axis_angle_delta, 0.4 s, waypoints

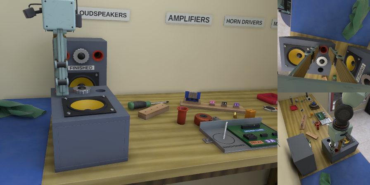R 561 -309 156, 0 0 -100, 100 7 0, 47. Camera -162 -335 369, 91 -27 -31, -27 -96 5

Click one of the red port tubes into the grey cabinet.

position: -0.1 0.0 0.7; gripper: 2.1
